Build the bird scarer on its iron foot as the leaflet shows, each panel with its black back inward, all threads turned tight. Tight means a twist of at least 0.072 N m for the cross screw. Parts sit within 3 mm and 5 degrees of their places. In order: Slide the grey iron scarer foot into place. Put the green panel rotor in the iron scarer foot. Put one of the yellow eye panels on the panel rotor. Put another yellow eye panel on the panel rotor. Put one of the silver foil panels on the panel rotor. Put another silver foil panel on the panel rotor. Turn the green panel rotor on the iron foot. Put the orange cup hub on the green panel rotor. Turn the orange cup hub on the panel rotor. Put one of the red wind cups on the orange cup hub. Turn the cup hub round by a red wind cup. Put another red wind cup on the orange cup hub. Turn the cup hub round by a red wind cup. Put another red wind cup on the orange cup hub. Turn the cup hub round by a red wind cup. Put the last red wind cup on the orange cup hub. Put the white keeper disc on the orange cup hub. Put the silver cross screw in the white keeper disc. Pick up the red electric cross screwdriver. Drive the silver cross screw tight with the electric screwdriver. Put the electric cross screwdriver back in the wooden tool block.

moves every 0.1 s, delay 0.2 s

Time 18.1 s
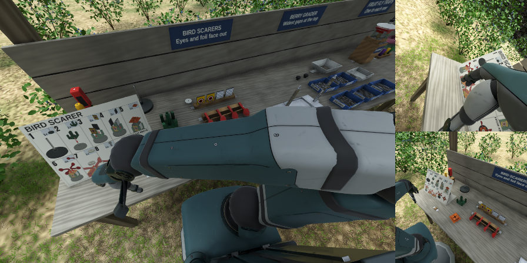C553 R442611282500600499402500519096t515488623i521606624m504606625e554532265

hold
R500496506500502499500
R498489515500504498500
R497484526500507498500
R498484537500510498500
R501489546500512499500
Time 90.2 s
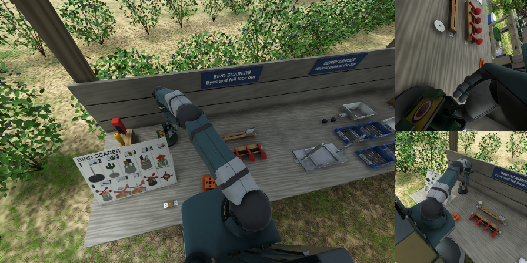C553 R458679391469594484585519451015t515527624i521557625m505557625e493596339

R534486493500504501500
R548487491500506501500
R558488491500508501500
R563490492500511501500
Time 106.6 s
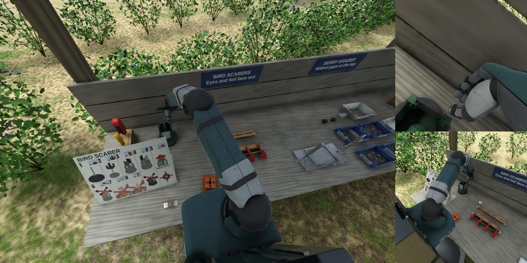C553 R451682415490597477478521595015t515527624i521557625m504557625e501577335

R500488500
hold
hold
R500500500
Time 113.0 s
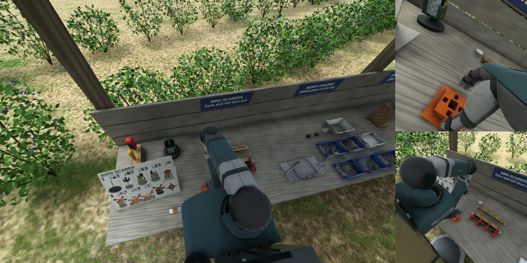C553 R518751315479598500500500600076t515501624i521592626m504592626e516639348

R500517501
R500516500
R500511500
hold
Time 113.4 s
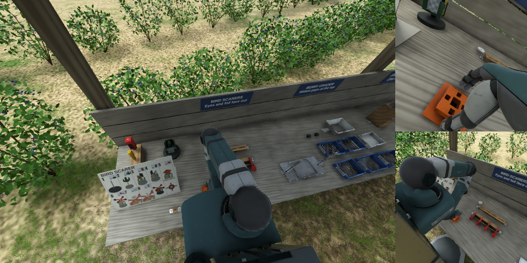C553 R518755315479598500500500600076t515501624i521592626m504592626e516641347

hold
R501500500
hold
R500500500t500507500i500496500m500494500
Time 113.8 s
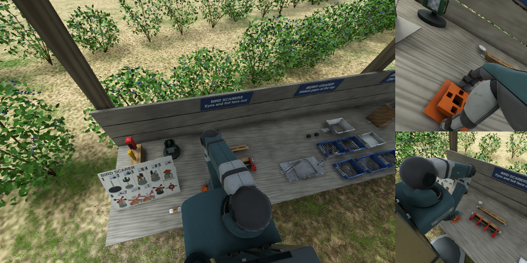C553 R518757315479598500500500600076t515501624i521592626m504592626e516643346

Rt500513500i500490500m500488500
Rt500512500i500490500m500488500
Rt500504500i500491500m500495500
Rt500498500i500496500
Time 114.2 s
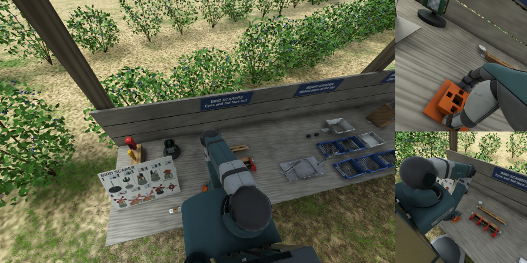C553 R518757315479598500500500600059t515510624i521585626m504584626e516643346

Rt500503500i500499500m500498500
Rt500512499i500496499m500495499
Rt501520498i500491499m500494499
Rt501520497i500489498m500493498
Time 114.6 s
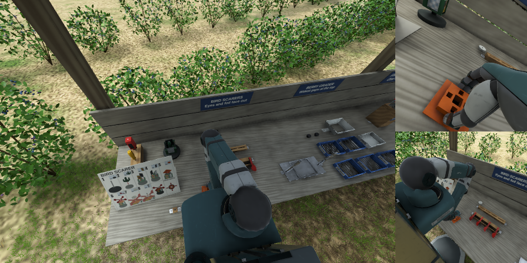C553 R518757315479598500500500600056t515511624i521581626m504581626e516643346

Rt501521497i500487498m500490498
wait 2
R500492500
R499484501
R494482507500499500500
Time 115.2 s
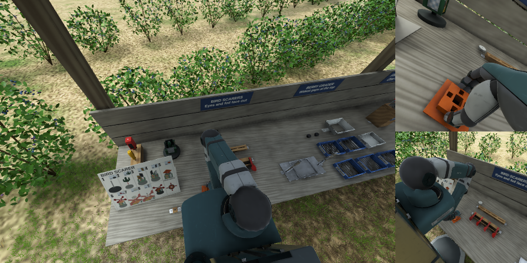C553 R518757315479598500500500600053t516513624i521580625m504580625e516643346

R488482515500497500500
R480478526500494500500
R474474533500493500500
R470471538500494500500
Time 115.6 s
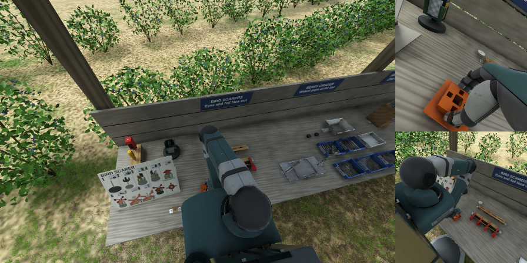C553 R516750319479598500498500600053t516513624i521580625m504580625e513635348

R469470539500494501500
R468470539500495501500
R468471539500495501500
R468471540501496501500
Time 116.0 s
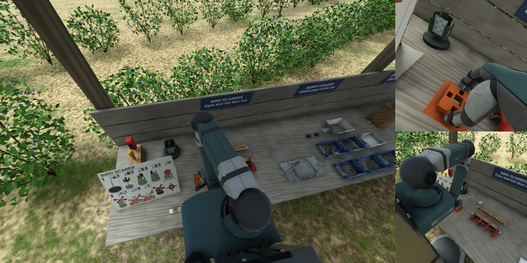C553 R504739334479598498489500599053t516513624i521580625m504580625e505611347

R468470540501496501500
R468470539501496501500
R467472539501497501500
R466473539501497501500
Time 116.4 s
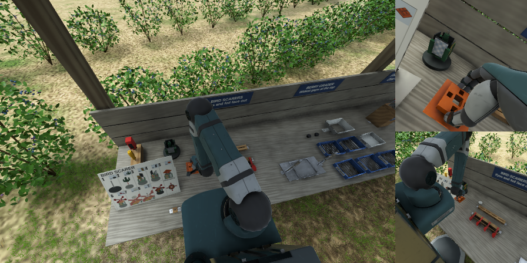C553 R490726351478598497483499599053t516513624i521580625m504580625e502590342

R466474540501497501500
R465475540501497501500
R464478540501498501500
R462482540501498501500
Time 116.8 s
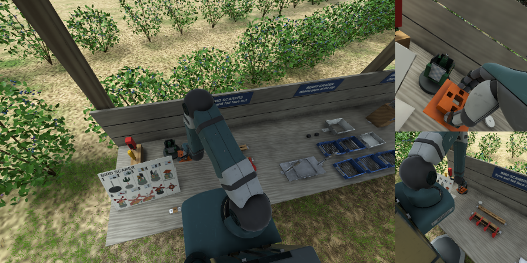C553 R476715367478597497478498598053t516513624i521580625m504580625e501577335

R461488540500497501500
R461498537499497500500
R464506532499497500500
R472513522499498499500
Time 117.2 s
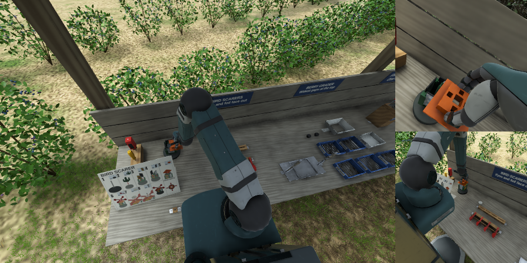C553 R460707385477597497475497597053t516513624i521580625m504580625e499575333

R481515513498499499500
R491511505
hold
R500500500
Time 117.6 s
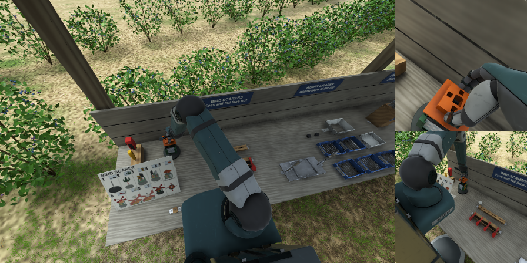C553 R448712394479597493472501596053t516513624i521580625m504580625e494585335

hold
R500501500
R501505500500499499500
R501510500
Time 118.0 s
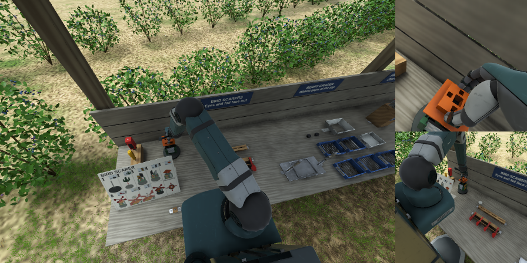C553 R447713395479597493472501596053t516513624i521580625m504580625e494586335

R501513500500499499500
R501513500
R500510500
R500508500
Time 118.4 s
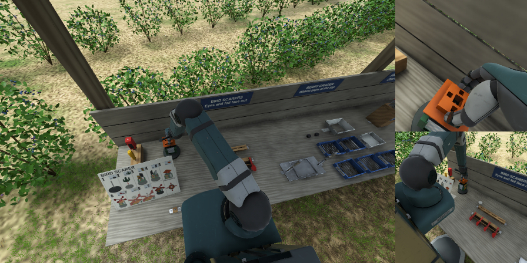C553 R447717395480598493471501596053t516513624i521580625m504580625e493589336

R500507500
R501506500
R500503500
hold
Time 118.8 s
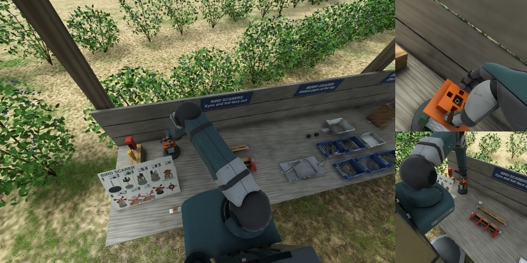C553 R447721395480598493470501596053t516513624i521580625m504580625e493592337

hold
hold
hold
R500503500501498499500
R500506500501497498500
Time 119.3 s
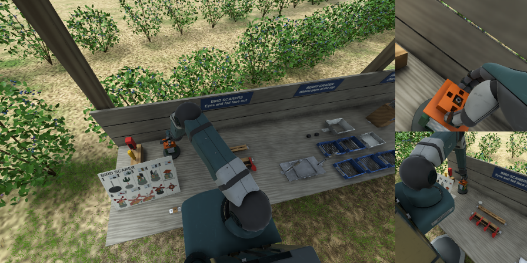C553 R447722395480598493470501596053t516513624i521580625m504580625e492593337

R500505500501498499500
R500503499501499499500
hold
hold
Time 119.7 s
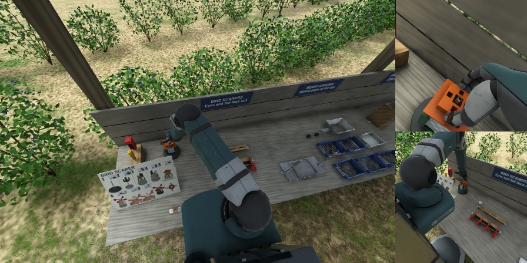C553 R447723395482598494468500595053t516513624i521580625m504580625e492595337

R500500500500500500500
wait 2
Rt500516498i499491499m501493499
Rt500505500i500497500m500498500
Rt500499500i500501500m500501500
Rt500497500i500503500m500503500
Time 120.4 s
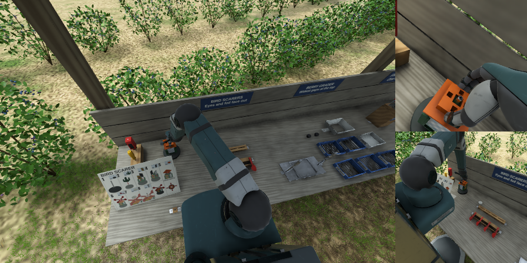C553 R447724395482598494467500594053t515512624i521580625m504580626e492595338

Rt500496500i500505500m500505500
Rt500487500i500514500m500514500
Rt500489500i500511500m500511500
Rt500493500
hold
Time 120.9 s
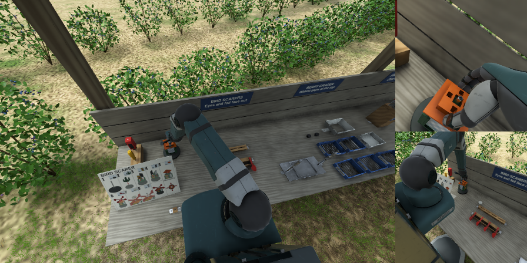C553 R447724395482598494467500594067t515506625i521588625m504588626e492595338

hold
hold
R500493501504494497500
R499486502508487493500
R499487503513481490500
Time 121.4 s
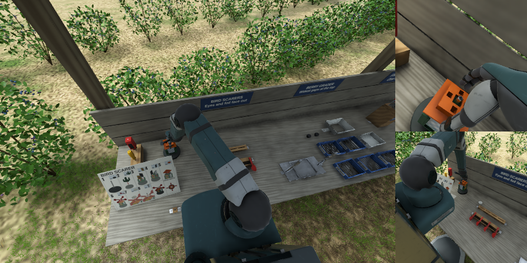C553 R447724395483598494466500594081t515499625i521594625m504594626e492595338

R499492504516477488500
R499497503517476486500
R498499503518476485500
R499501503517477486500
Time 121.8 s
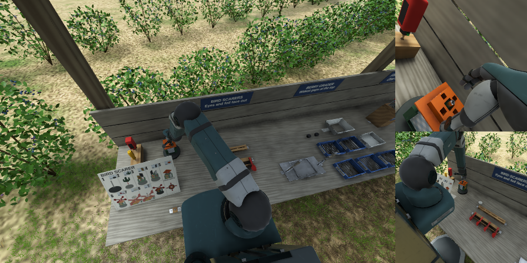C553 R447719397498599511440490579081t515499625i521594625m504594626e492592336

R499503503515481487500
R500510502510487492500
R500515500504495497500
R501511498495505504500
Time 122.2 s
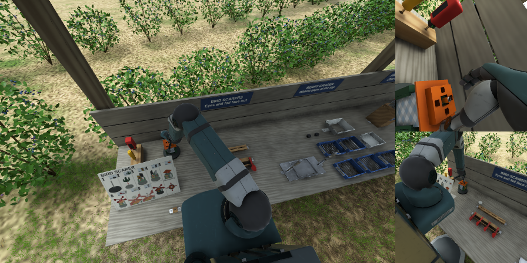C553 R447720399510593535417488554081t515499625i521594625m504594626e491593336

R501503496488514510500
R501499495485520514500
R499499494484522516500t500501499
R498499496487520515500
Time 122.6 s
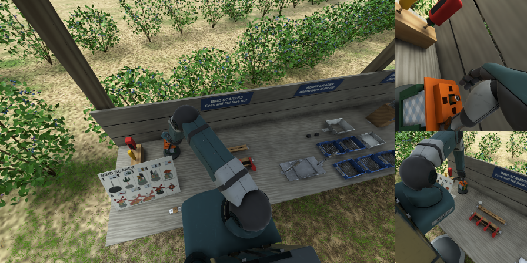C553 R448723398508596528422488561081t515499625i521594625m504594626e490596337

R498499498490516512500
R499499499494511508500t501501500
R500499499497505504500
R501499499500501501500
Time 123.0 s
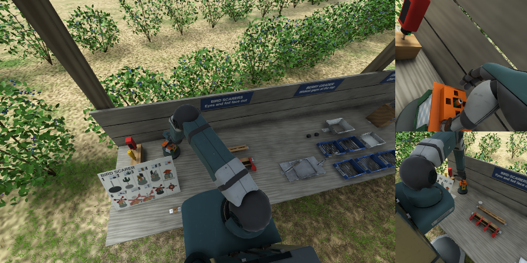C553 R446723395491599508447488584080t515499624i521594625m504594626e491595337

R501497499501499499500t500500501
R501492499501498499500
R501488500
R500485500
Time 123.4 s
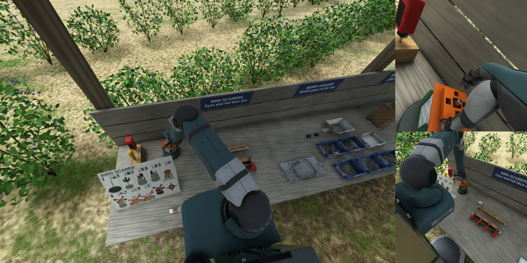C553 R446722395490599508449488585080t515499624i521594625m504594626e491595337

R500484500
R500490500
hold
hold
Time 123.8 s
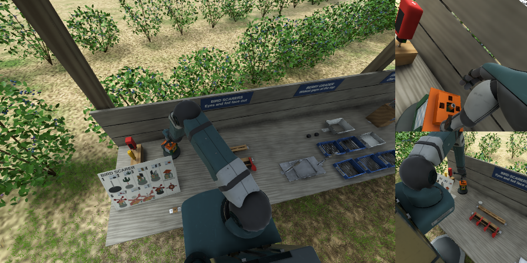C553 R446717395490599509448487585080t515499625i521594625m504594626e492589336

R500500500
R502498499
R513492494500501499500
R526484489499503499500
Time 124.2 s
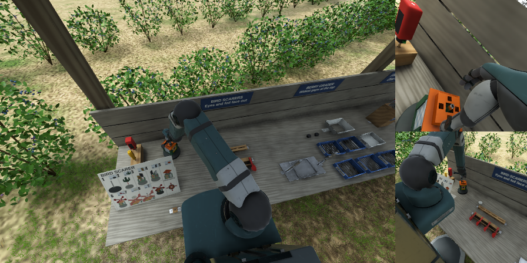C553 R446716395490599508448488585080t515499625i521594625m504594626e492589335

R539477483499505499500
R548473479498506499500
R553472477498507499500
R555472476498507499500
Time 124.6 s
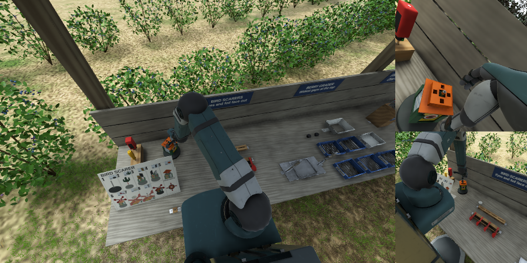C553 R459709389491599508452489587080t515499625i521594625m504594626e496580334

R556471476498508499500
R556471476497509499500
R553472478497509499500
R548475480498508499500
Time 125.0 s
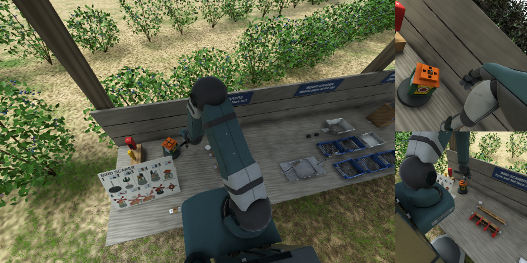C553 R481696379493600506462491592080t515499625i521594625m504594626e508564329

R538481485498507499500
R528487489498505499500
R516493495499503499500
hold
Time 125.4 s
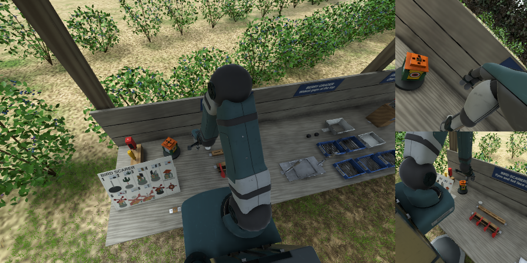C553 R499687371495600504473494596080t515499625i521594625m504594626e519552322

hold
hold
hold
hold
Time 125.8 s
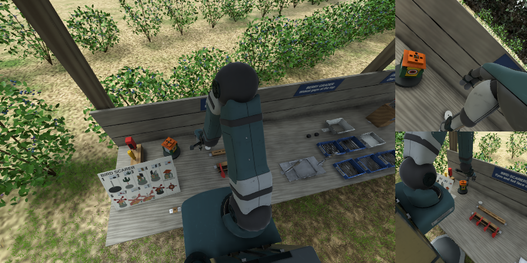C553 R501686370495600504475495597080t515499625i521594625m504594626e521550320

B499500502
B496500508
B492500518
B487500528
B482499537
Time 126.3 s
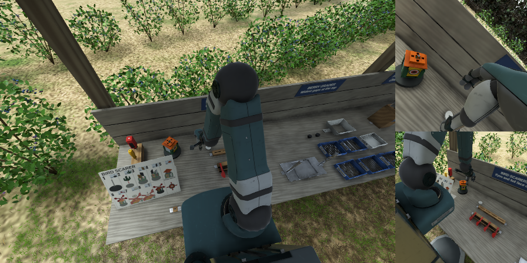C553 R501686370495600504475495597080t515499625i521594625m504594626e522550320

B478499545
R500500499 B475499552
R499500499 B472499558
B469498566
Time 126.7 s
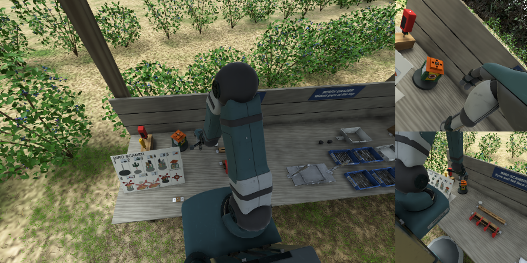C553 R502686370495600504475495597080t515499625i521594625m504594626e523550321

B466498572
B464497576
B462497579
B461497581
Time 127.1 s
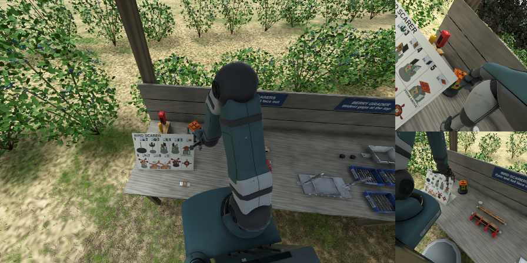C553 R501686370495600504475495597080t515499625i521594625m504594626e521550320

B461497581
B461497582
B461497582
B462497580
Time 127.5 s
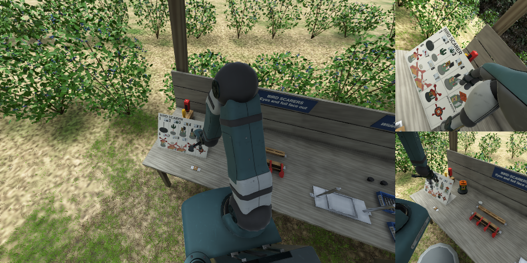C553 R501686370495600504475495597080t515499625i521594625m504594626e523550323

B464497576
R500500500 B466497571
B468498566
B471498559
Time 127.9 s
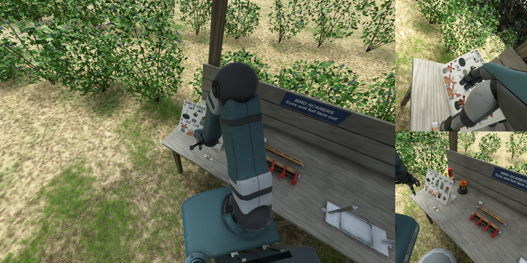C553 R501686370495600504475495597080t515499625i521594625m504594626e523550322

B475498553
B479498546
B482499537
R501500501 B486499528
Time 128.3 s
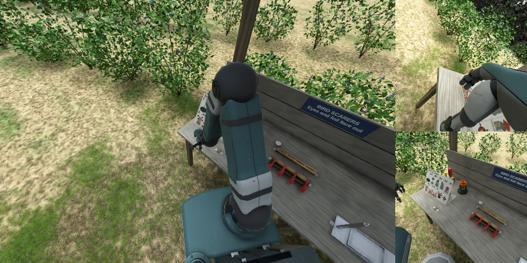C553 R501686370495600504475495597080t515499625i521594625m504594626e522550322

B491499519
B496499511
R500501502 B501499503
B509499496
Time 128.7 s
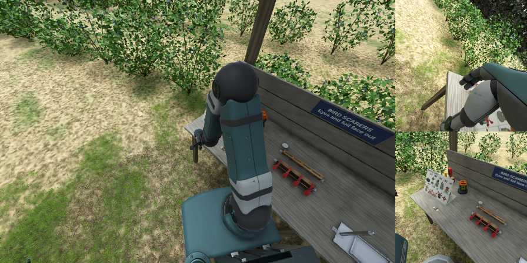C553 R501686370495600504475495597080t515499625i521594625m504594626e521550320

B519499489
B530499484
B539499481
B546499475
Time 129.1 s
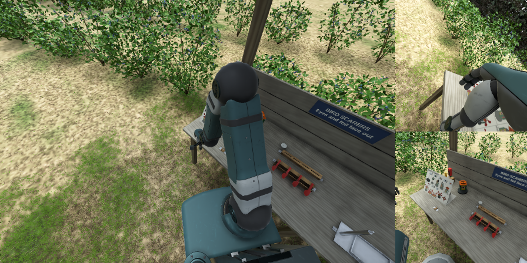C553 R501686371495600504475495597080t515499625i521594625m504594626e521550319

R501500501 B553498468
B559498463
B564498460
B567497457
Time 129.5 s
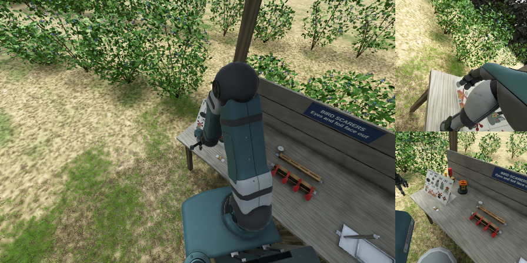C553 R502686371496600504475495597080t515499625i521594625m504594626e521550317

B570497454
B570497455
B570497455
B568497456
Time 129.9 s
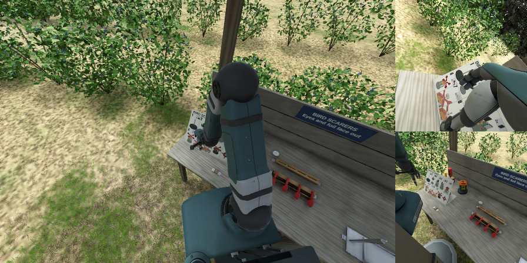C553 R502686370496600504475495597080t515499625i521594625m504594626e521550316

B564498459
B559498462
B554498464
B547499469
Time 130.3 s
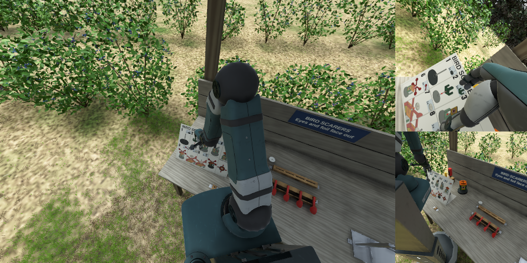C553 R502686370496600504475495597080t515499625i521594625m504594626e521550316

B539499476
B530500481
B521500487
R500499498 B511500493
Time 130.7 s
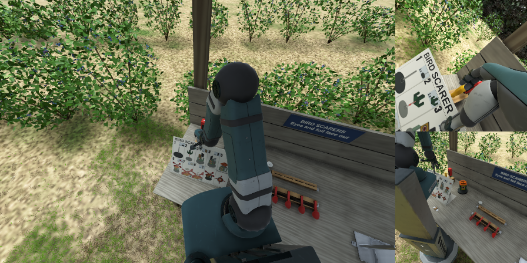C553 R502686370496600504475495597080t515499625i521594625m504594626e521550317

hold
hold
hold
hold
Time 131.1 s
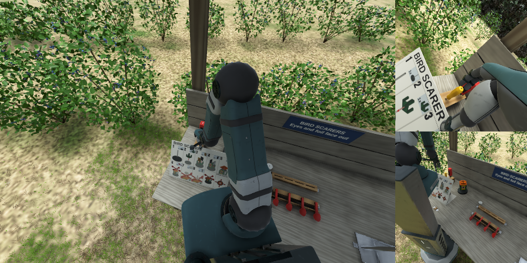C553 R502686370495600504475495597080t515499625i521594625m504594626e522550320

R500501501
hold
hold
R514496498498502498500t500504499i500493500m500495499
